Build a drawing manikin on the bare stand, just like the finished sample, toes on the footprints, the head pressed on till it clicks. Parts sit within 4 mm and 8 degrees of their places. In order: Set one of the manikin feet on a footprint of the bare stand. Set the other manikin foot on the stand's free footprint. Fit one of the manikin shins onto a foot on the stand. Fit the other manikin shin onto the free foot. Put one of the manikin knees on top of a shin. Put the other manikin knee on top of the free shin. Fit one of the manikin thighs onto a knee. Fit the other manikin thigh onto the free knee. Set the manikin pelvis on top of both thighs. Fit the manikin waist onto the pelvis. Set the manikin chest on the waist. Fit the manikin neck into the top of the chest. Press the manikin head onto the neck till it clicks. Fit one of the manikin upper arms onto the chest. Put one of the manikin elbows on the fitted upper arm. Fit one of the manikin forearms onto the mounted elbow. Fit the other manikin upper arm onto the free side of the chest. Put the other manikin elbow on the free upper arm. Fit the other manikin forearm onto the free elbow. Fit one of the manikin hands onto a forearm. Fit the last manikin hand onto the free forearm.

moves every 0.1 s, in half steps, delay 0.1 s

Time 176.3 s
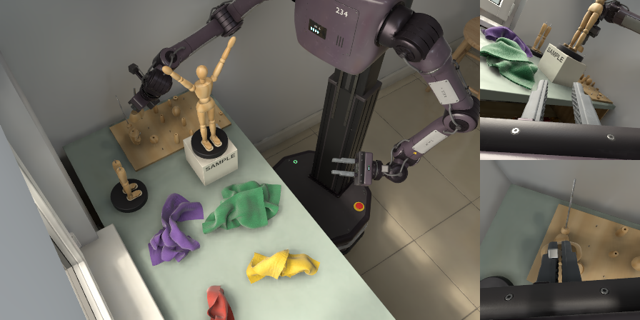C555 R402816528447581524549507587004e484771587 L573843484401488505510457590030e656771479

R462464422498462498500
R468464421498464498500
R476462420498464500500e478484453
R484458422498464500500
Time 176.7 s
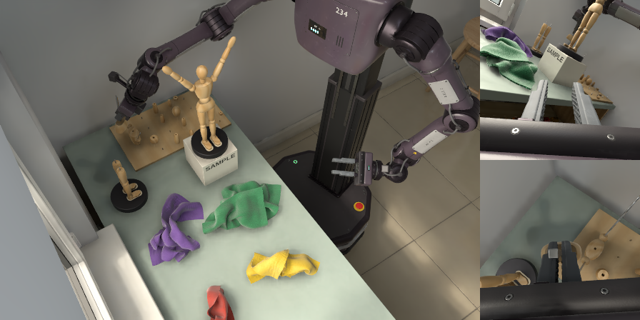C555 R392808509444582506520506598004e475766574 L573843484401488505510457590030e656771480

R492458423500464500500
R500458425500464500500
R506460426500464498500
R511464431502464498500
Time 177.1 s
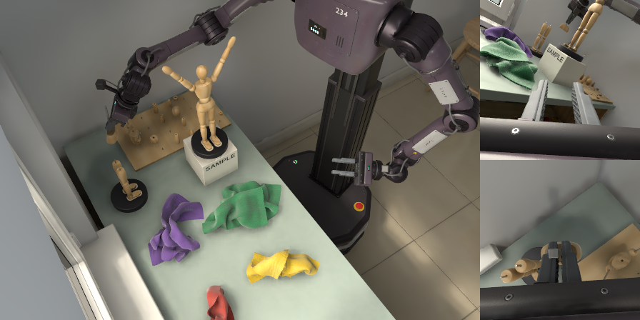C555 R390799491445583491492506600004e472762565 L573843484401488505510457590030e656771480

R516468434502464498500
R522476437505466497500
R525482442505466497500
R531494445505466497500
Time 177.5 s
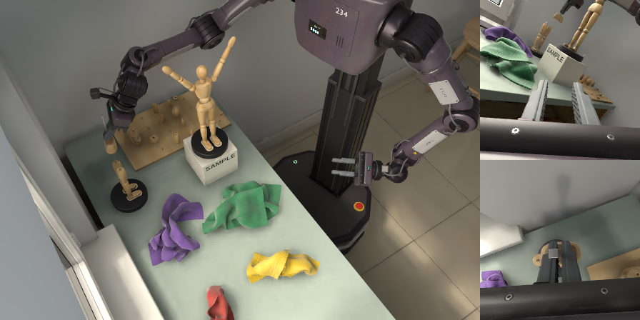C555 R393794478450584480469503595004e470759558 L573843484401488505510457590030e656771480

R535508452507468497500
R531518465505476497500
R522524480502486498500
R512514492
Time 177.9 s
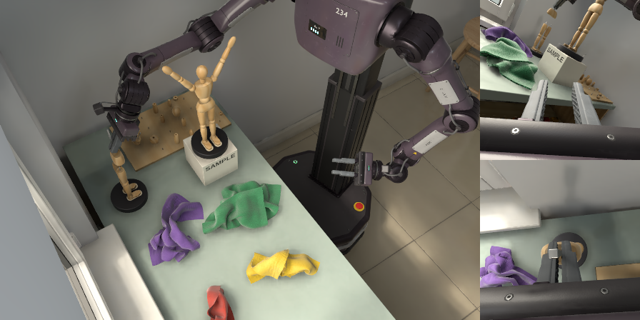C555 R399795467457586473448501585004e470756552 L573843484401488505510457590030e656771480

R504504501
R502498502500500500500
hold
R500498502
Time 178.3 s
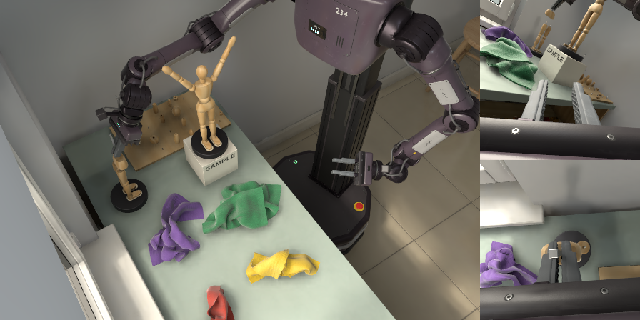C555 R401798466458586472446500584004e470757552 L573843484401488505510457590030e656771480

R495502507
R487506514
R485510517e499502504
R485514517
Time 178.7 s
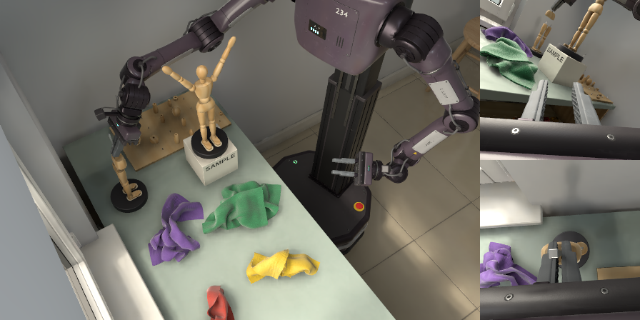C555 R399799467458586473446500584004e469756553 L573843484401488505510457590030e656771480

R488516512
R492514509
R499508506
R501502504
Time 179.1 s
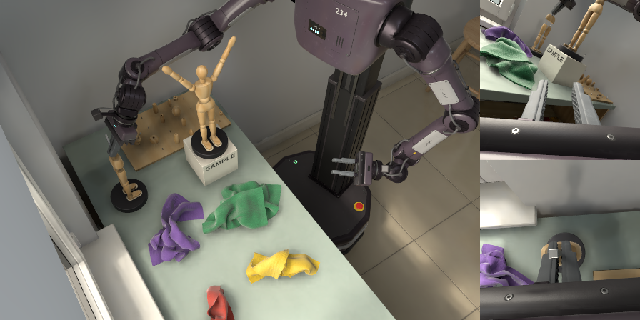C555 R396803469458586473446500584004e469757554 L573843484401488505510457590030e656771479

hold
hold
R502500500
R502504500
R502506500
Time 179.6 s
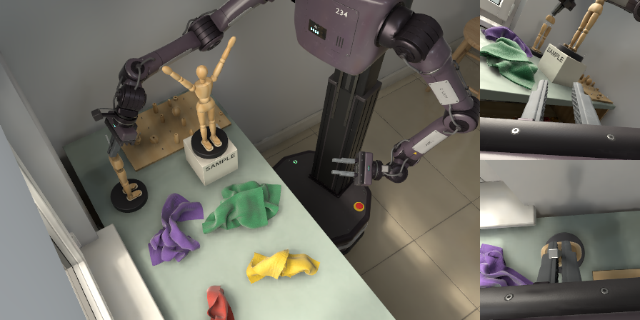C555 R396803470458586473446500584004e469757554 L573843484401488505510457590030e656771479

R504508503
R504508503
R504510501
R504510501
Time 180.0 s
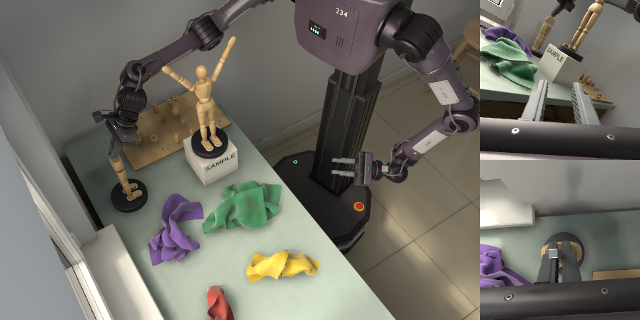C555 R396805470458586473446500584004e469757555 L573843484401488505510457590030e656771479

R502508500500500500500
R502506500
R502506500
R504506501
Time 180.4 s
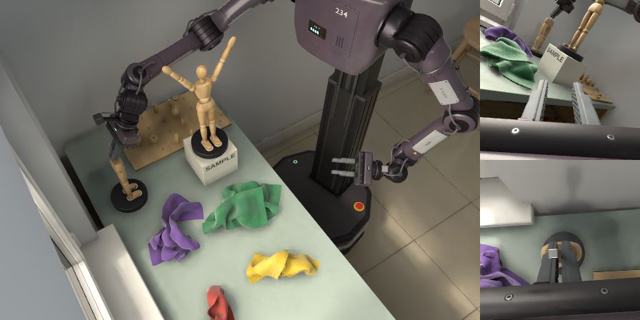C555 R396807470457586473446499584004e469757555 L573843484401488505510457590030e656771479

hold
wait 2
R502498500500500500515
hold
hold
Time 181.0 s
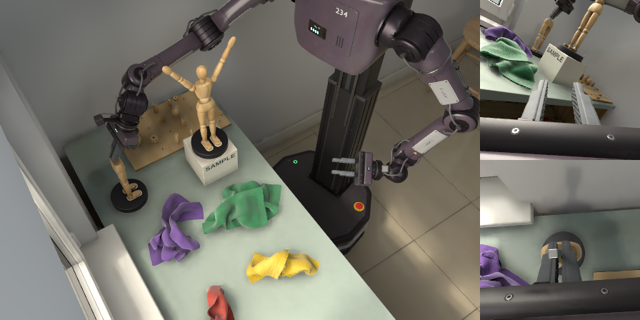C555 R396808470457586473446499584004e469757555 L573843484401488505510457590030e656771479

hold
hold
hold
R502488502
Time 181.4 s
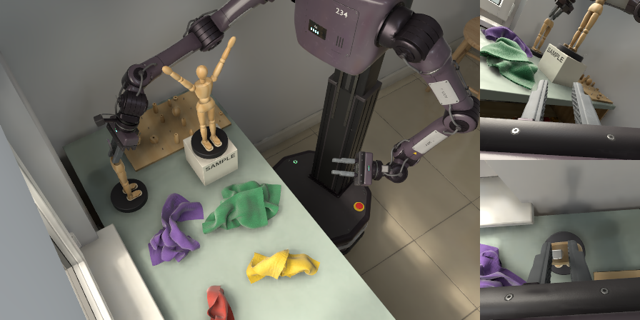C555 R396808469457586473446499584019e469757555 L573843484401488505510457590030e656771479

R502468502
R502440502
R504414501
R504396501
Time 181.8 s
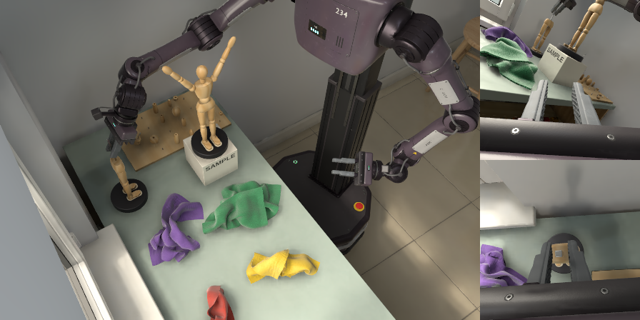C555 R396799470457586473446499584019e469756554 L573843484401488505510457590030e656771479

R502390500e495474462
R497400507498502500500e497474463
R488424522496508499500
R476458542496516499500
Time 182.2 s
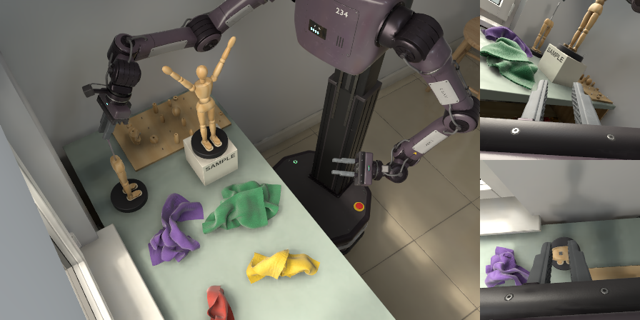C555 R395777471457586472447501585019e468752548 L573843484401488505510457590030e656771480

R470500562494526499500
R472536572494534499500
R482556576496536501500
R494566574498536502526
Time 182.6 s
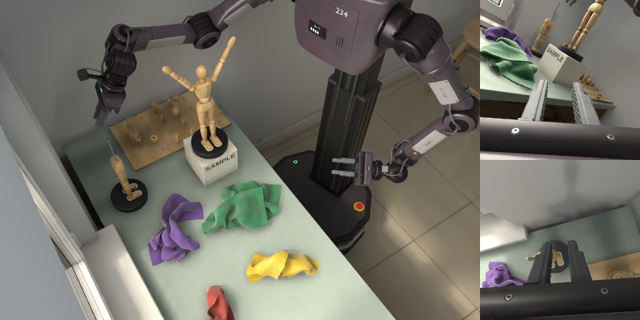C555 R389779484452585479466504594019e467753553 L573843484401488505510457590030e656771480

R507572572500538500500
R515574572502538500500
R521574571502536500500
R529574573500536500500e533534555
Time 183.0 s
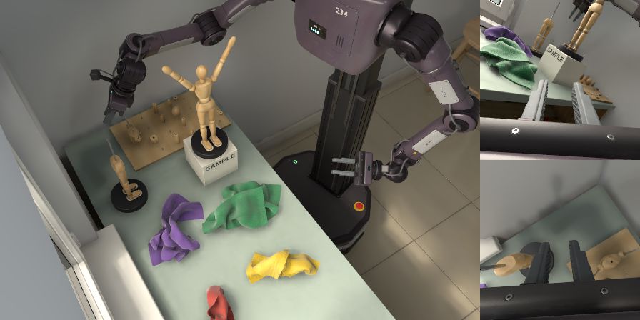C555 R391798502448585495498504600038e473764569 L573843484401488505510457590030e656771480

R535572574500536502500e535532553
R543570573500538500500
R550568572502538498500
R553568567502536498500
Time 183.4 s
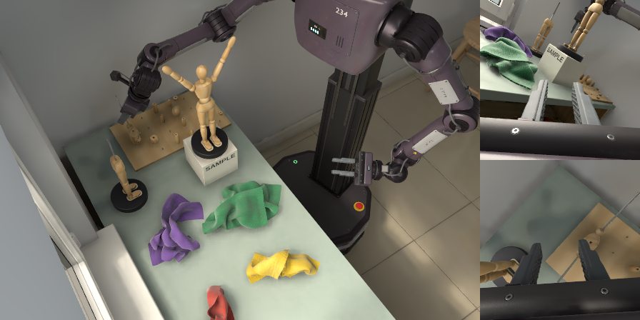C555 R398812516448585508523505597045e479769578 L573843484401488505510457590030e656771479

R556572561503536496500
R553578553503534494500
R544586537503530494500
R531584522503522496500
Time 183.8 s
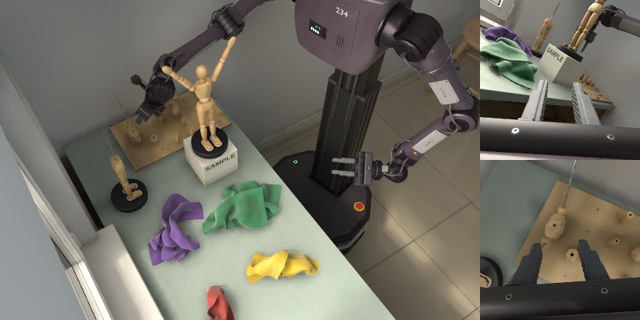C555 R410829529455586523548502588045e486773586 L573843484401488505510457590030e656771479

R514564511502512498500
R505540505
hold
hold
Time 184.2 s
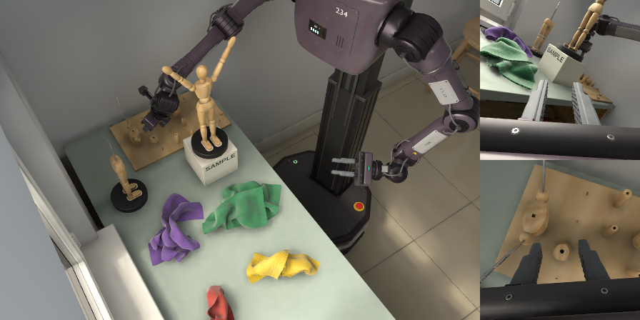C555 R412842531458586528555500583045e486773585 L572843484401488505510457590030e656771479

hold
hold
R502520500
R502542498
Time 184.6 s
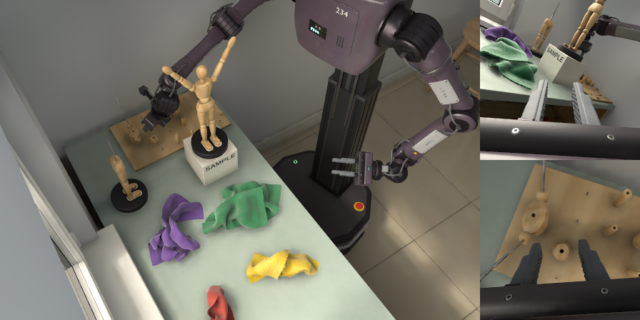C555 R413843531458586528555500584045e486773585 L573843484401488505510457590030e656771479

R500558500498500500500
R502568500
R502558500
R502542500
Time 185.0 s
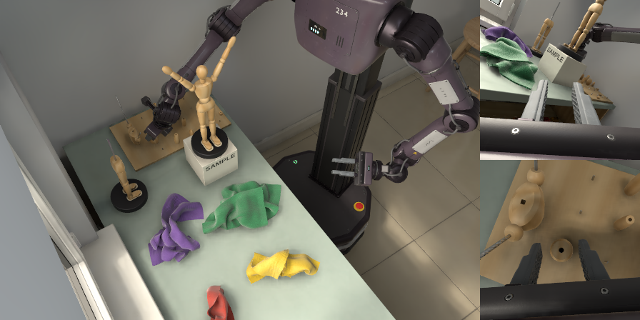C555 R413857531459587528555500584045e483772582 L572843484401488505510457590030e656771479

R502532500
R502526500
R502512502
R502502502
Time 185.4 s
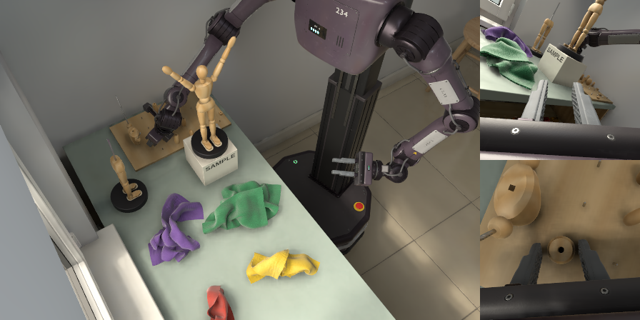C555 R413864531458587527555500584045e483772578 L573843484401488505510457590030e656771479

hold
R502498500500500500480
hold
hold
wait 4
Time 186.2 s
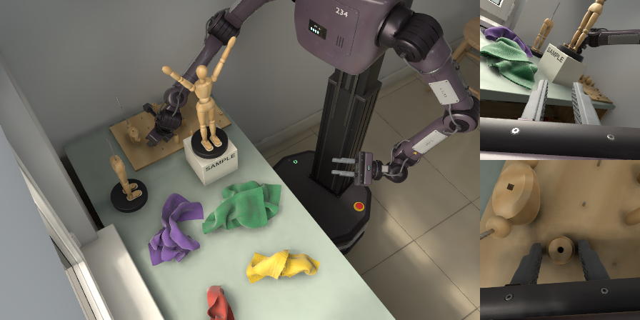C555 R413864531458587527555500584041e483772578 L573843484401488505510457590030e656771479

hold
hold
hold
R502478500500500500490
R502452500
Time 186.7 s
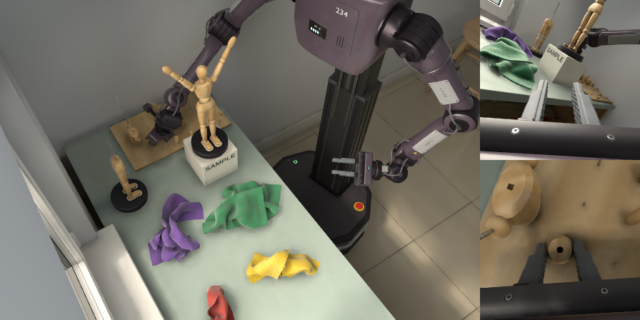C555 R413864531458587527555500584033e483772578 L573843484401488505510457590030e656771479

R502424502
R502404502
R500394498502496500500
R498392491502490498500
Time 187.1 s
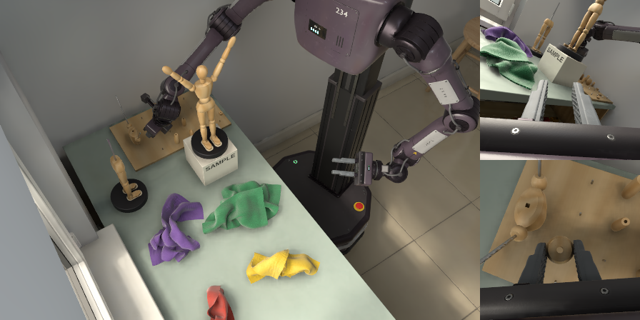C555 R413848530458587527555501584033e484772585 L573843484401488505510457590030e656771479

R490396478504480499500
R482402464505472497500
R472406452503466494500
R467412445501464492500
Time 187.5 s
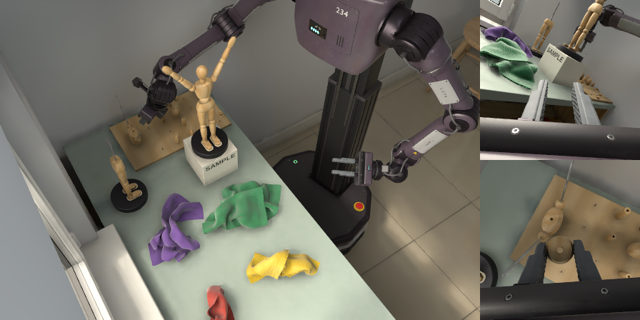C555 R410823524456587521539497592033e486774579 L573843484401488505510457590030e656771479

R464416442499466492500e487496428
R464420440498466491500
R470420444498464491500
R472416444499464494500
